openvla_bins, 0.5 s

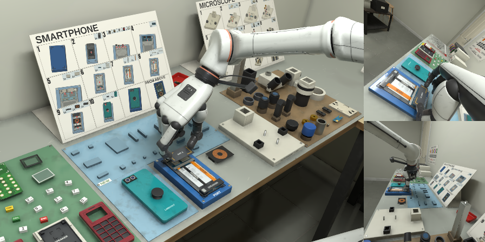R -6 78 1089, -12 81 57, -75 31 -59, 34, tips 22 28 165, 22 104 167, 9 63 92, -15 60 82, -31 58 74. Base. Camera 740, 11 -82 -57

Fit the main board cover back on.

131 135 128 128 128 128 35 128 128 128 128 128 128 128 128 128 128 128 128 128 128 128 128 128 128
